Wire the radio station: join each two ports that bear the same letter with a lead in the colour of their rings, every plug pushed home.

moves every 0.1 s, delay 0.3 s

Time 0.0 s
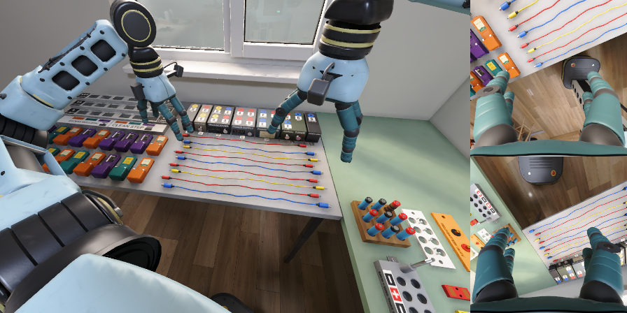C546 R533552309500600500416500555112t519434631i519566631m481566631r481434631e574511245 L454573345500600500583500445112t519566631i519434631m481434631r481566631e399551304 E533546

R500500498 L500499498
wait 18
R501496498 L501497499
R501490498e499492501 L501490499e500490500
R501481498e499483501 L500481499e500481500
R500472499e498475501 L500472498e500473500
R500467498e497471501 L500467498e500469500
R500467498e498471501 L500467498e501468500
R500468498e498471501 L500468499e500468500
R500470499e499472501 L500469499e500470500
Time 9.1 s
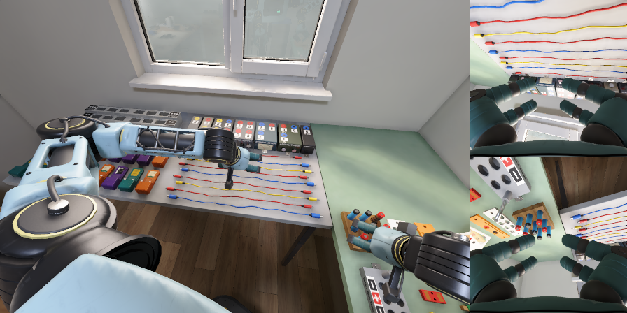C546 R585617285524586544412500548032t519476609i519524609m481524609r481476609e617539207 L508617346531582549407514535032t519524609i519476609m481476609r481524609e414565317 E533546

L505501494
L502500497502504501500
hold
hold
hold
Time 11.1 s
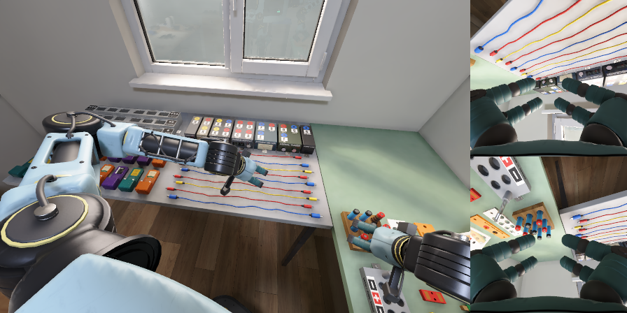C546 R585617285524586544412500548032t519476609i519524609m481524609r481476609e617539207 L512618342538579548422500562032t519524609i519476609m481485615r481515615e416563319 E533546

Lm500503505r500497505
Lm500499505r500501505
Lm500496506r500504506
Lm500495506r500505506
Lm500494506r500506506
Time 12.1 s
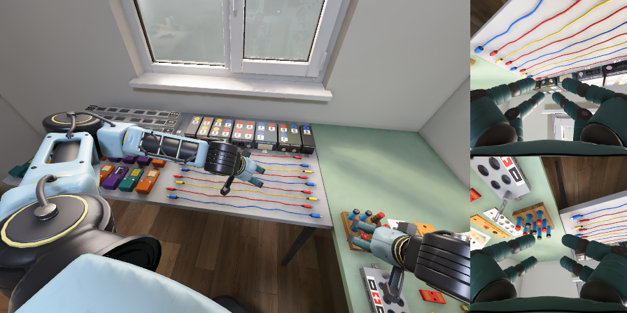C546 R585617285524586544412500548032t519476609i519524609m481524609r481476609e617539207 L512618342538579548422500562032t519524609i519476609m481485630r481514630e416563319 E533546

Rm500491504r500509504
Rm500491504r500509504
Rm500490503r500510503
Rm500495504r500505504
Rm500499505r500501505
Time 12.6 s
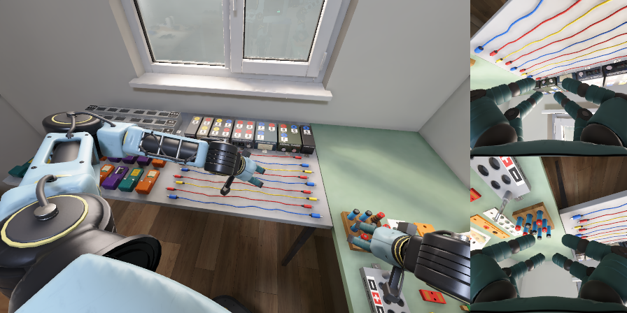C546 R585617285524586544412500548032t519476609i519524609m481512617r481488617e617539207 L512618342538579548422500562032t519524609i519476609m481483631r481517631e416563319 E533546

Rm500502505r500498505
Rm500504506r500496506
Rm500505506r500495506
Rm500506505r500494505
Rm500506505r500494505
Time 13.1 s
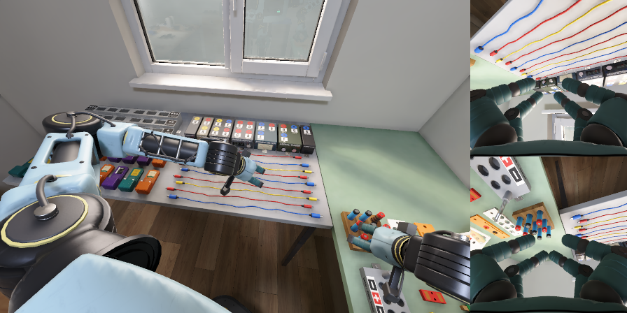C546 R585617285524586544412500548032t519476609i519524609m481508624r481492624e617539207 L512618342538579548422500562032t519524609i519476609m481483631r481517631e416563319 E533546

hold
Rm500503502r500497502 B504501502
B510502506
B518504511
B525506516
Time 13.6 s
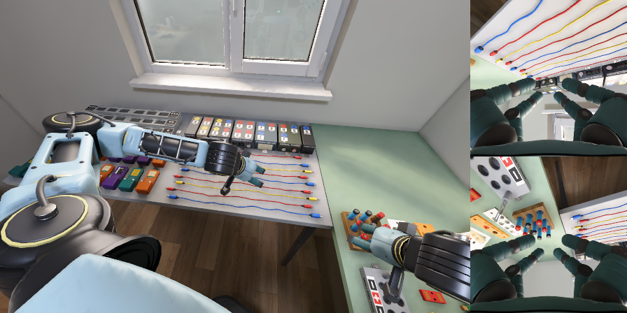C546 R585617285524586544412500548032t519476609i519524609m481516631r481484631e617539207 L512618342538579549422500562032t519524609i519476609m481483631r481517631e416563319 E533546

B533508520
B539509524
B544510527
B549511530
B553513533
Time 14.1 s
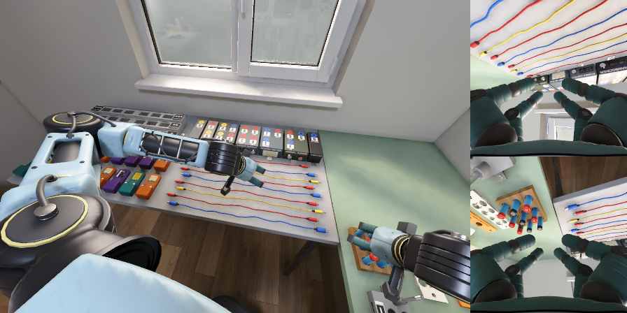C546 R585617285524586544412499548032t519476609i519524609m481516631r481484631e616539205 L513618342538579549422500562032t519524609i519476609m481483631r481517631e416563319 E533546

B556514535
B558515536
B559515537
B560515537
B559514537
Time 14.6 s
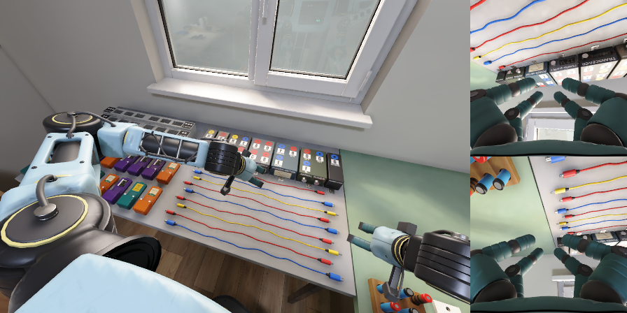C546 R585617285523587544412499548032t519476609i519524609m481516631r481484631e615539203 L513618342538579549422500562032t519524609i519476609m481483631r481517631e416563318 E533546

B558514536
B555513534
B552512532
B547511530
L499499498500500500500 B542510526
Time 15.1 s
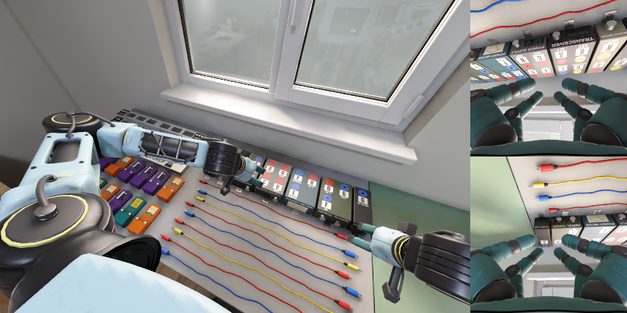C546 R584617285523587544412499548032t519476609i519524609m481516631r481484631e615539203 L512618341538579548422500562032t519524609i519476609m481483631r481517631e416563317 E533546

B536509522
B530507518
B523505515
B515503510
B507502505
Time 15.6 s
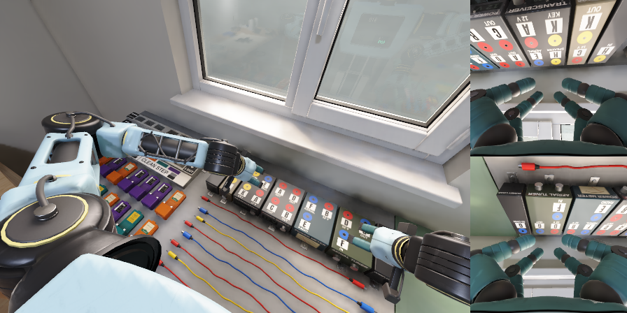C546 R584617284523587544412500548032t519476609i519524609m481516631r481484631e616539204 L512618341538579548422500562032t519524609i519476609m481483631r481517631e416563317 E533546

hold
hold
hold
hold
hold
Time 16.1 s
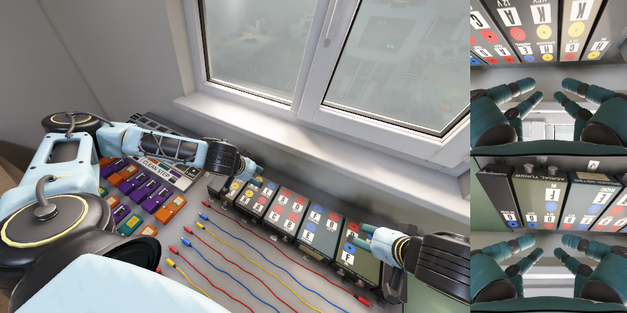C546 R584617284524586544412500548032t519476609i519524609m481516631r481484631e617539207 L512618341538579548422500562032t519524609i519476609m481483631r481517631e416563319 E533546

hold
hold
hold
E490502
E465507
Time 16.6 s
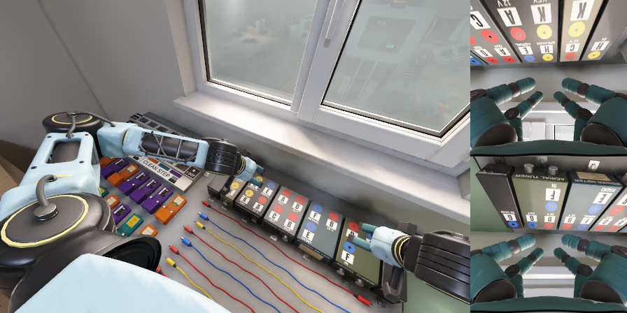C546 R584617285523587544412500548032t519476609i519524609m481516631r481484631e617539207 L512618341538579548422500562032t519524609i519476609m481483631r481517631e416563319 E533546

E432514
E404520
E393522
E403520
E432514
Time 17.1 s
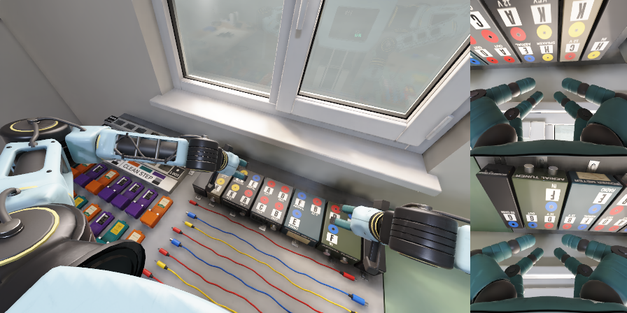C548 R574617298516587548405500532032t519476609i519524609m481516631r481484631e618538227 L493617343530579554412500548032t519524609i519476609m481483631r481517631e402562305 E524548

hold
hold
hold
hold
hold
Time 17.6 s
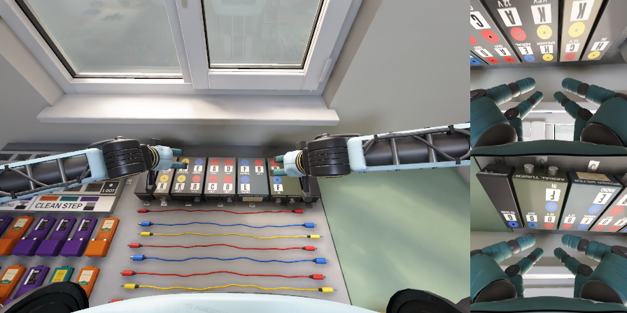C553 R539615323496586550400500493032t519476609i519524609m481516631r481484631e608536275 L448615332506579561401500510032t519524609i519476609m481483631r481517631e379560261 E501553

hold
R501501496 L499501495
R503502491499499499500e504507497 L498502490498501502500
R506505483496497497500e506510495 L496504481494505507500
R508506476493495494500e506508495 L493505474489510512500
R509507473489491491500 L491505470484514518500
R510507472485488488500 L491504470480518522500
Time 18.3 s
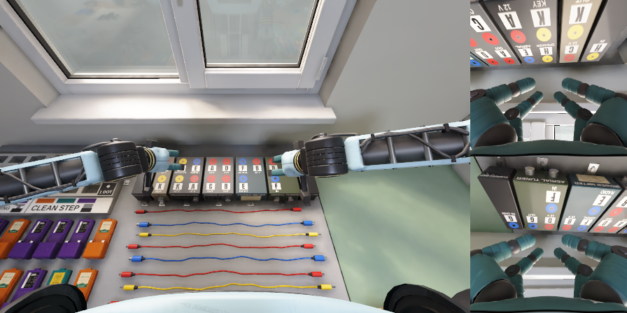C553 R539615322496587549400500491032t519476609i519524609m481516631r481484631e608536276 L446616330505579561400499510032t519524609i519476609m481483631r481517631e378560259 E500553

R510506474483486486500 L491503471477520525500
R510506475482485485500 L492503472475521526500
R510506475483484486500 L492504472475521526500
R510506475483483486500e492499508 L493504473475521526500
R511507474484483487500e497505506 L493504473476520527500
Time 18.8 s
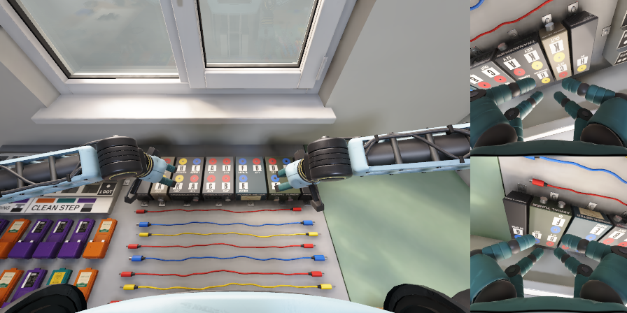C553 R542618312503594534403511476032t519476609i519524609m481516631r481484631e610537275 L443618319493591541408478533032t519524609i519476609m481483631r481517631e378558261 E500553

R510507474485483488500 L494503473476521527500
R510508475486483488500 L495504474476521527500
R509508476487483488500 L495505474475521527500e530493536
R509508476488483488500 L496506475475521527500e535484539
R509508476488482488500 L495506475476520527500e541476540
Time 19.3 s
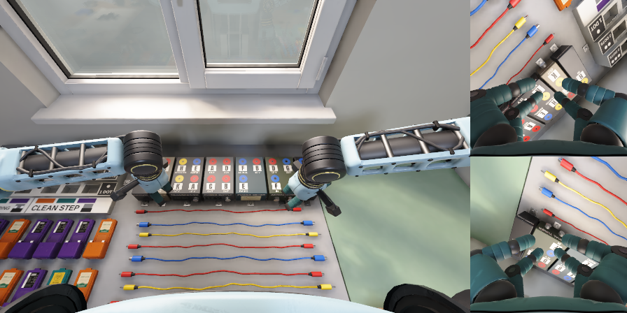C553 R547621301515598515415520452032t519476609i519524609m481516631r481484631e607537277 L439620307467593515433466566032t519524609i519476609m481483631r481517631e385559272 E500553

R510508476488482488500 L496506476476520527500e546476539
R509509476488482487500 L496507475476520527500
R509509476488483486500 L496508476476520527500
R508510476488482485500 L496510474477520526500
R508510474486480482500 L495512472479518523500
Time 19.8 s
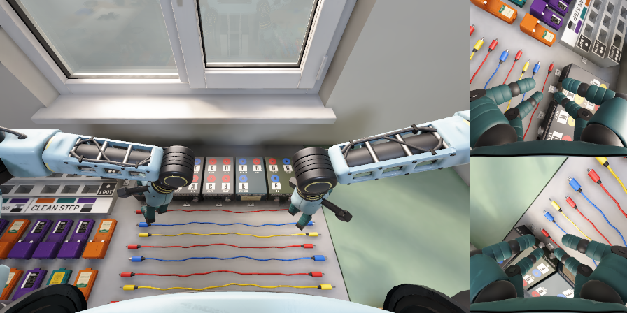C553 R551624292529596504433523429032t519476609i519524609m481516631r481484631e603537281 L437623297437578500468474591032t519524609i519476609m481483631r481517631e398553286 E500553

R508512472484478478500 L494514467482515519500
R508514471483478475500 L492515465488510512500e555480519
R507515472482478472500 L491516464e545482513
R507515473482478471500 L489516465e532489508
R507517473482479471500 L489518465e511509502
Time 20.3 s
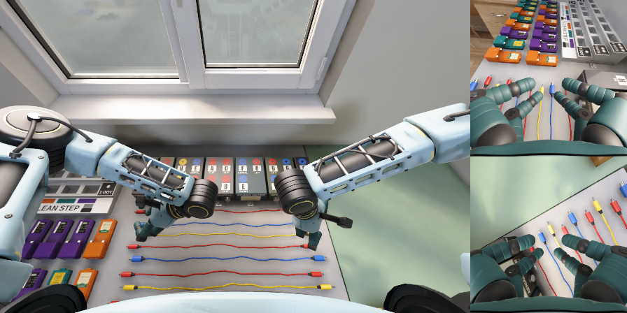C553 R555629282551586497461520410032t519476609i519524609m481516631r481484631e592539290 L434627286415553499497497600032t519524609i519476609m481483631r481517631e416557295 E500553

R506520473484482473500 L488521465e505520499
R507523474487486477500 L488524466
R508524478492491484500 L489525471
R509524484496495492500 L492525478
R507520490498498497500 L495520487
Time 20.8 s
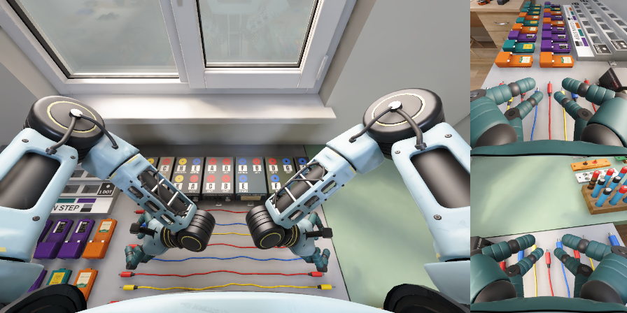C553 R558635271581559498493506400032t519476609i519524609m481516631r481484631e568552299 L430634272413550500500500600032t519524609i519476609m481483631r481517631e428555299 E500553

R504515495 L498515493
L499508497500500500500
L499504499
R500501499
hold
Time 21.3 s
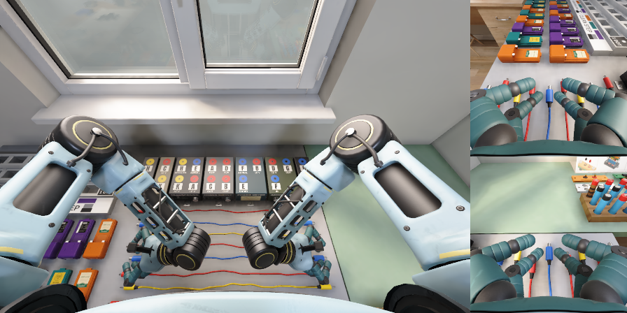C553 R561643266587550500500500400032t519476609i519524609m481516631r481484631e559564298 L427643266413550500500500600032t519524609i519476609m481483631r481517631e429564298 E500553

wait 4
R499500499
hold
hold
R500500499
hold
hold
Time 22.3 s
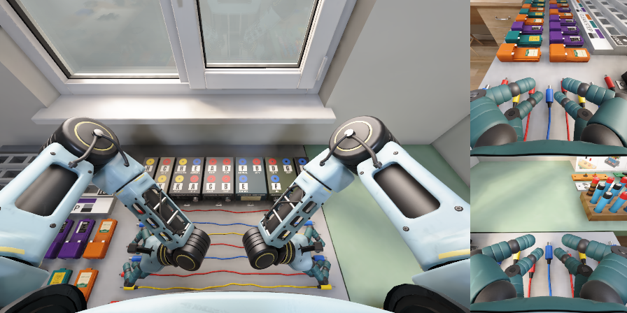C553 R561644266587550500500500400032t519476609i519524609m481516631r481484631e559565298 L427644266413550500500500600032t519524609i519476609m481483631r481517631e429565298 E500553

R503503499 L498503500
R504507499 L496507500
R505513499 L495513501
R505517500 L495517501500499500500
R504519500 L497519501
R502518499 L498518500
R501514499 L499514499
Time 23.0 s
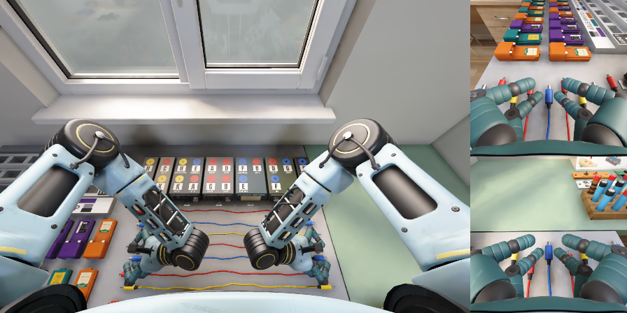C553 R562647266587550500500500400032t519476609i519524609m481516631r481484631e559566298 L426646266413550500500500600032t519524609i519476609m481483631r481517631e429566298 E500553

R500509499 L500509499e499508498
Le498506498
Rr500496501
Rr500494502 L501501500
R501502500r500493502 Lm500500501r500500501
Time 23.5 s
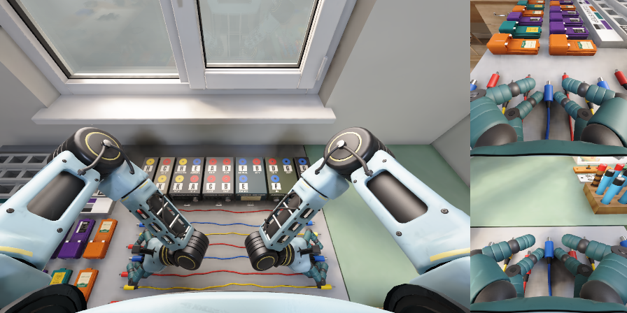C553 R563652266587550500500500400032t519476609i519524609m481517631r481486630e558570297 L425652267413550499499500600032t519524609i519476609m481483631r481517631e430570297 E500553

Rr500491502
Rr500490502 Lr500501501
Rm500501501r500490502 Lm500499501
Rr500490502
R501501501m500502501
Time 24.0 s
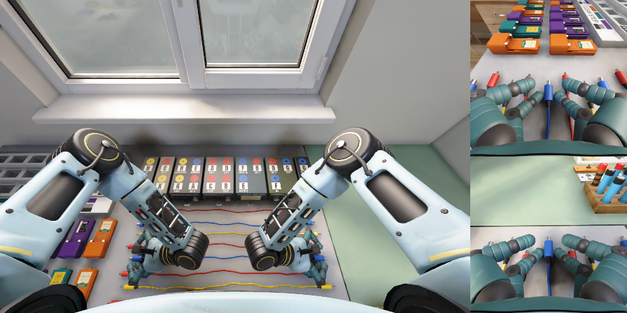C553 R563652266587550500500500400032t519476609i519524609m481516631r481484631e558570298 L425652267413550499499500600032t519524609i519476609m481484631r481517631e429570297 E500553

Rm500503501 L500500500
R501501501
hold
Rm500501500r500505500 Lm500499499r500500499
Rr500509499
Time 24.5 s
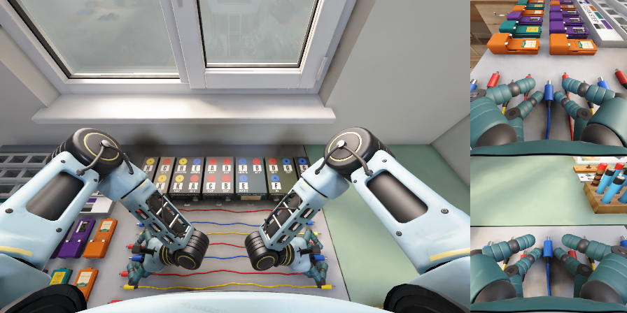C553 R563652266587550500500500400032t519476609i519524609m481516631r481480631e559570297 L425652267413550499499500600032t519524609i519476609m481484632r481517631e429570297 E500553

Rr500511498 Lm500499498r500501499
Rm500499499r500512497 Lm500510498r500490499
Rm500497499 Lm500519494r500482494
Rm500497499r500503499
Rm500496500r500498500
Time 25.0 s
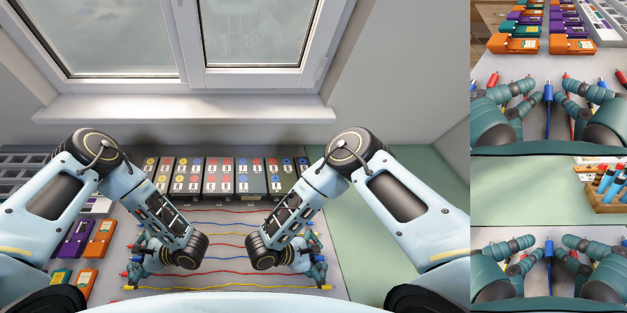C553 R563652266587550500500500400032t519476609i519524609m481518631r481486631e559570297 L425652267413550499499500600032t519524609i519476609m481483630r481516630e429570297 E500553

Rm500495500r500493500 Lr499484494
Rr500488501 Lr499484494
Rm500495500r500486501 Lr499484494
Rr500490501 Lr499484494
Rm500497500r500495501 Lr499484494
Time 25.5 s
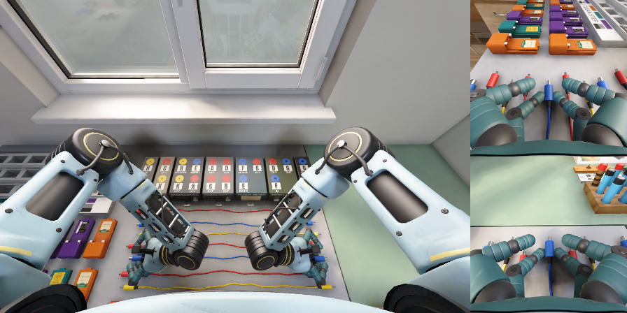C553 R563652266587550499500500400032t519476609i519524609m481517631r481485630e559570297 L425652267413550499499500600032t519524609i519476609m481487631r481514631e429570297 E500553

Rm500499500r500502502 Lm501515494r499484494
Rm500502500r500504502
Rm500504499
Rm500506499
Rm500502499
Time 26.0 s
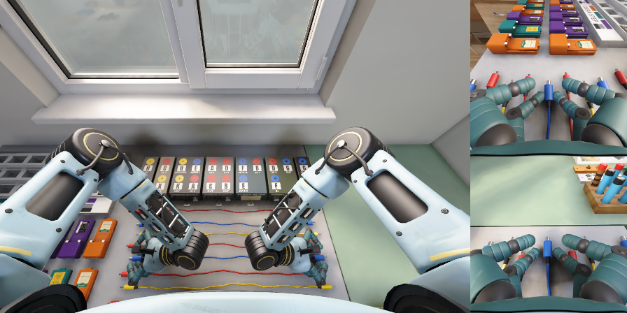C553 R563652266587550500500500400032t519476609i519524609m481515631r481477632e559570297 L425652267413550499499500600032t519524609i519476609m481487631r481514631e429570297 E500553

hold
Rm500497500r500496499
Rm500483496r500501499
Rr500518495
hold
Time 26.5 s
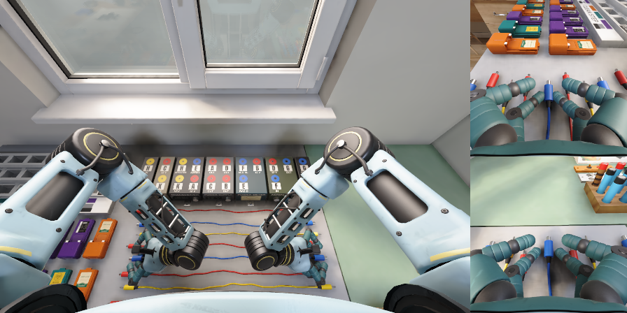C553 R563652267587550500500501400032t519476609i519524609m481518630r481479633e559570297 L425652267413550499499500600032t519524609i519476609m481487631r481513631e429570297 E500553

Rm500491497r500518496
Rm500485494
Rm500483493
hold
hold
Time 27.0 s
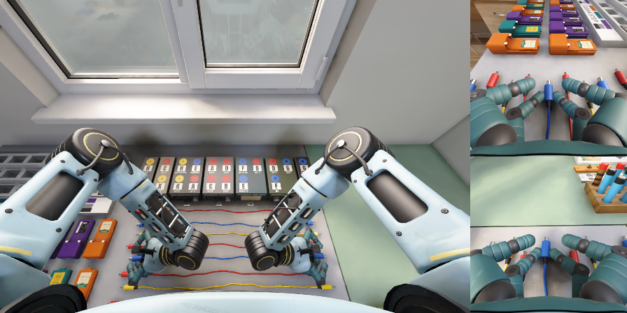C553 R563652267587550500500501400032t519476609i519524609m481508629r481481632e559570297 L425652266413550499499500600032t519524609i519476609m481487631r481513631e429570296 E500553

Rr500517495
Rm500485493
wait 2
Rm500504499r500504498
Rm500511498r500506496
Rr500506495
Rm500510497r500508495
Rm500505500r500508495
Rm500500502r500506499
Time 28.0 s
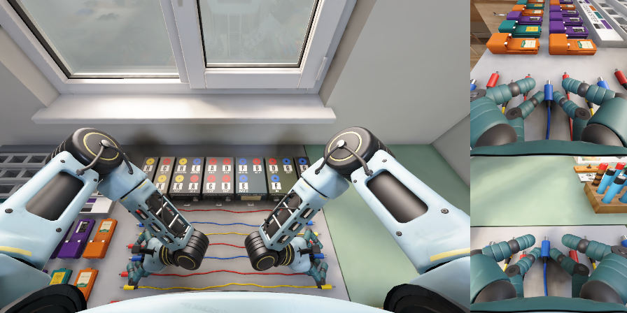C553 R563652267587550500500501400032t519476609i519524609m481510629r481481632e559570297 L425652267413550499499500600032t519524609i519476609m481487631r481513631e429570297 E500553

Rm500497503r500501502
Rm500493503r500495505
Rm500490502r500493505
Rm500489502r500490505
Rm500490500r500489504
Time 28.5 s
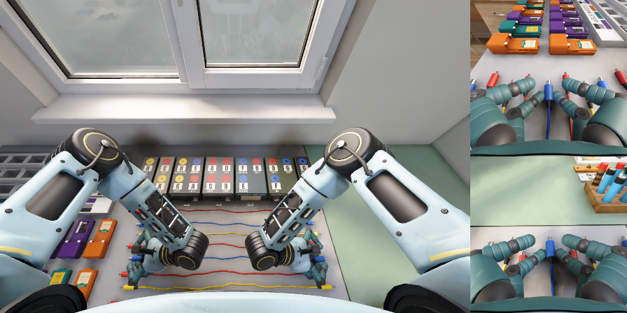C553 R563652266587550500500500400032t519476609i519524609m481518629r481488628e559570297 L425652266413550499499500600032t519524609i519476609m481487631r481513631e429570297 E500553

Rm500493497r500489502
Rm500501497
Rm500511498r500494499
Rm500510498r500498497
R501499500m500509498r500500496
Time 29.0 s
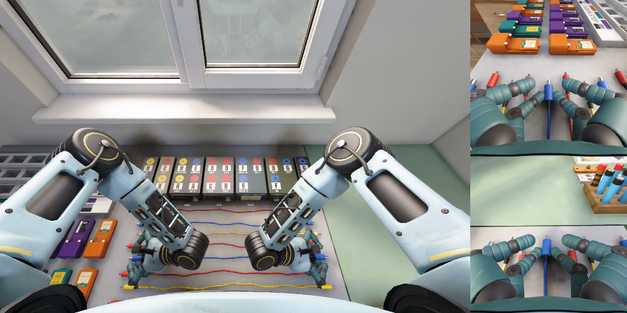C553 R563652266587550500500500400032t519476609i519524609m481510632r481481633e559570297 L425652267413550499499500600032t519524609i519476609m481487631r481513632e429570297 E500553

R500495500m500501499r500503496
R500488500m500497500r500506498
R500482499m500497501r500504501
R500481499m500498502r500502503
R500483499r500500502
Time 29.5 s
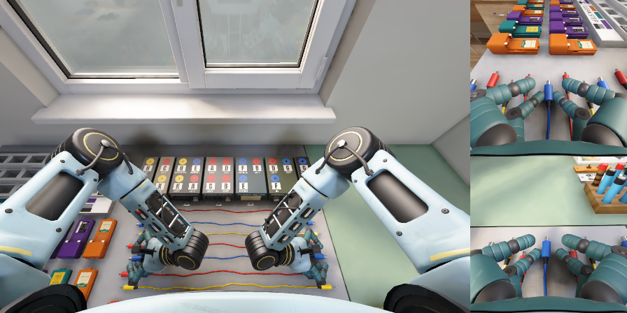C553 R563652266587550500500500400032t519476609i519524609m481520629r481480629e559570297 L425652266413550499499500600032t519524609i519476609m481487631r481513631e429570297 E500553

R500489499
hold
hold
R500499499
hold
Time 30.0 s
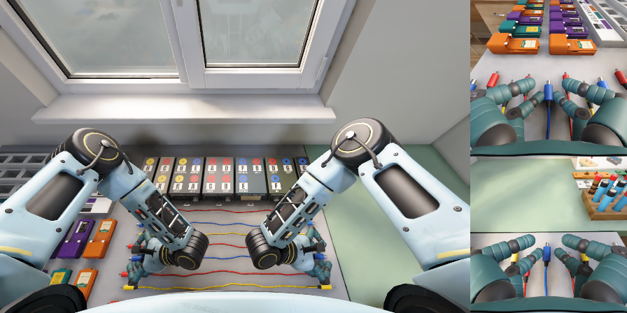C553 R563645266586550500500500400032t519476609i519524609m481517631r481484631e560565298 L425652266413550499499500600032t519524609i519476609m481487631r481513631e429570297 E500553

hold
R501504501500502500500
R501510503500503500500e499501500
R502516503500504500500
R501519502
R500517501
R500513500
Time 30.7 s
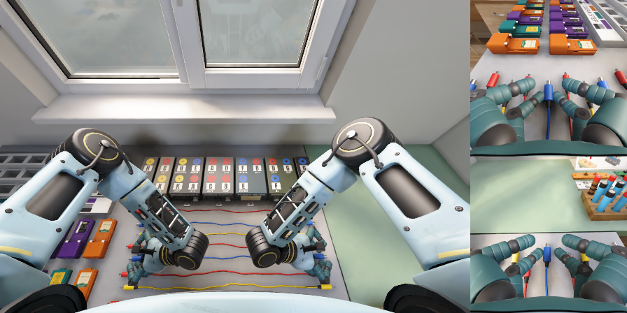C553 R563646267587550498498500400032t519476609i519524609m481517631r481484631e561565298 L425652266413550499499500600032t519524609i519476609m481487631r481513631e429570297 E500553

hold
hold
Rr500499501
Rr500498502
Rr500497502
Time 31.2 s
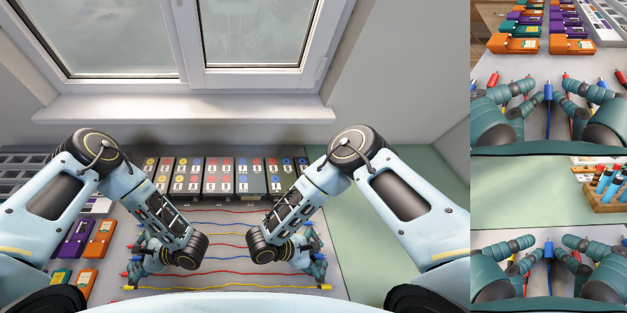C553 R563652267587550496496500400032t519476609i519524609m481517631r481484630e559569297 L425652266413550499499500600032t519524609i519476609m481487631r481513631e429570296 E500553

R500501499500501500500r500496502
Rr500495501
hold
Rm500485496r500499500
Rm500480494r500519494
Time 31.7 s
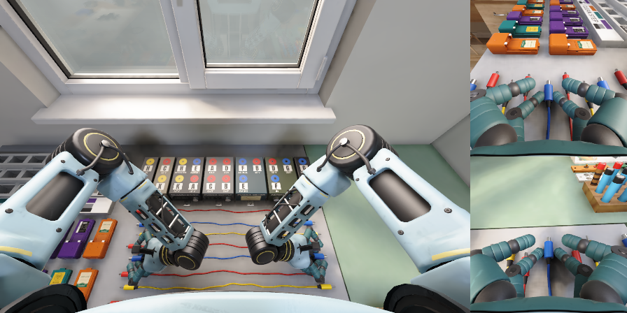C553 R563652268587550496496500400032t519476609i519524609m481517631r481484631e559569297 L425652267413550499499500600032t519524609i519476609m481487631r481513631e429570297 E500553

Rm500480493
Rm500479490
Rm500477488
R501501499m500477487
hold
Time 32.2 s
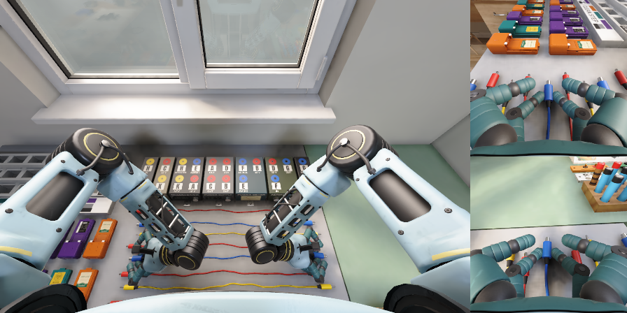C553 R563652268587550496495500400032t519476609i519524609m481511631r481484632e559569297 L425652267413550499499500600032t519524609i519476609m481487631r481513631e429570297 E500553

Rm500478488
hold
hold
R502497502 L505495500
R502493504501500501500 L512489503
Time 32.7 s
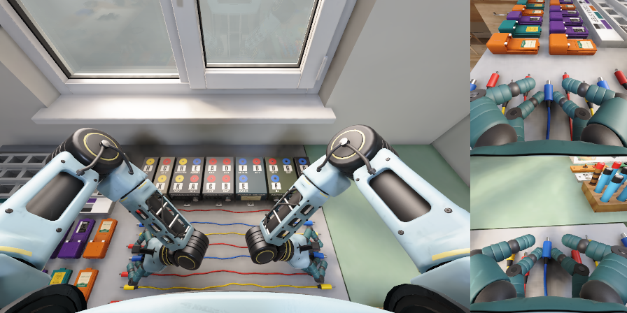C553 R563652267587550496495500400032t519476609i519524609m481510630r481484632e559569298 L425652267413550499499500600032t519524609i519476609m481487631r481513631e429570297 E500553

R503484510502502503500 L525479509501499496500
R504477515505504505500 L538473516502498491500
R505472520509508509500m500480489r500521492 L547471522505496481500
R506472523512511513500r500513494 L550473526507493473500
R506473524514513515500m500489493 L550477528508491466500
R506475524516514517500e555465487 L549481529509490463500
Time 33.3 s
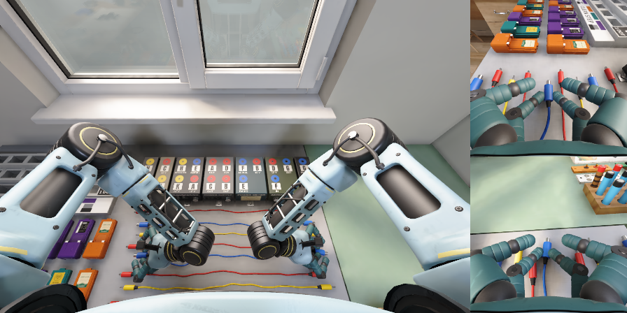C553 R564648270585552495493502400032t519476609i519524609m481500626r481489631e563564298 L432647269415553499498499600032t519524609i519476609m481487631r481513632e430566298 E500553

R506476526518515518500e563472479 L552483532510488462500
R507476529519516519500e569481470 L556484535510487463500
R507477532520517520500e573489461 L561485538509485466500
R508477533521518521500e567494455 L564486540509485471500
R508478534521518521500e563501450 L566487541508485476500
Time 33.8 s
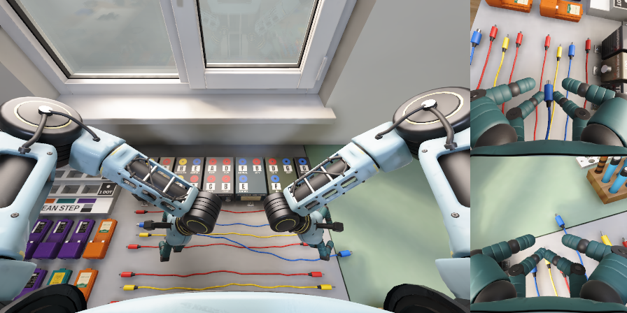C553 R566638280571570494474517405032t519476609i519524609m481499625r481489631e582549295 L452639280446584498485493599032t519524609i519476609m481487631r481513632e419553297 E500553

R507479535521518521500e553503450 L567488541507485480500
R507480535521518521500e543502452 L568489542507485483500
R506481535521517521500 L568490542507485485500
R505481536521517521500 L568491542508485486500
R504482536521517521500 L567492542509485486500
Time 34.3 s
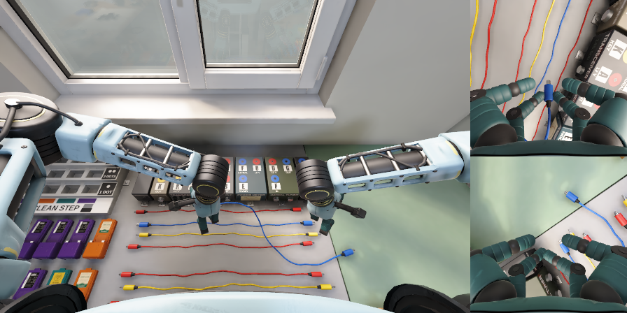C553 R567630293547588501445530422032t519476609i519524609m481498625r481489631e608546278 L478634296481598501462492592032t519524609i519476609m481487631r481513632e418551296 E500553

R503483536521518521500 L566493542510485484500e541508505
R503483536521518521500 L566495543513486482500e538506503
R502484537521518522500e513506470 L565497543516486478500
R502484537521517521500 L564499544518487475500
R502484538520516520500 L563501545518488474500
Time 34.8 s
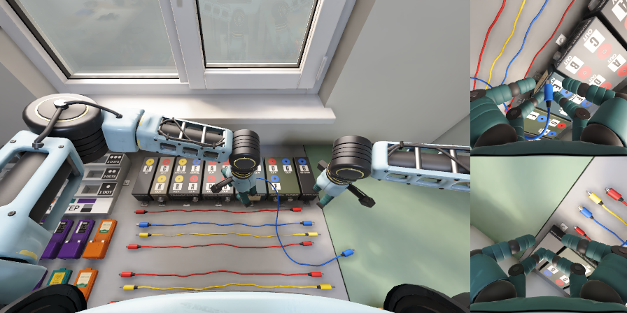C553 R569623308522596519420529447032t519476609i519524609m481498625r481489631e619547261 L505630313499600509443492582032t519524609i519476609m481487631r481513632e433554300 E500553

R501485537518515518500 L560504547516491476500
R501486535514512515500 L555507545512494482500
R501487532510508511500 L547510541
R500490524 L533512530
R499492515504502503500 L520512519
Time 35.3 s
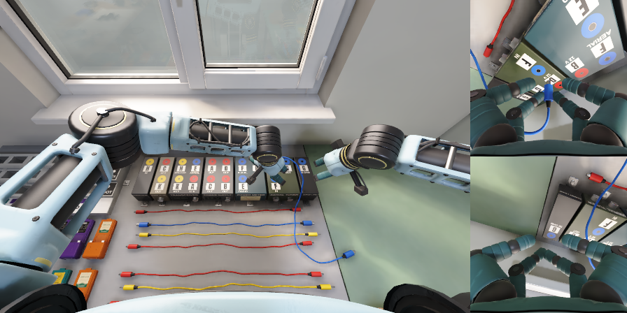C553 R569617324503591542404515474032t519476609i519524609m481498625r481489631e623549251 L532630331525592531428496569032t519524609i519476609m481487631r481513632e446559300 E500553

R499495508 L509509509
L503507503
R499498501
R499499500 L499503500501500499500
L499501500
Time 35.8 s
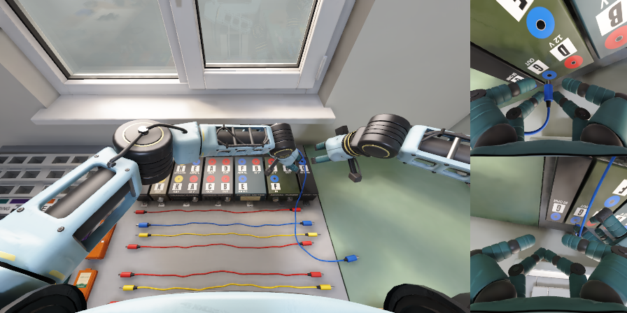C553 R570613334497587550402507482032t519476609i519524609m481498625r481489631e623549252 L545634343532587537426499567032t519524609i519476609m481487631r481513632e459565296 E500553

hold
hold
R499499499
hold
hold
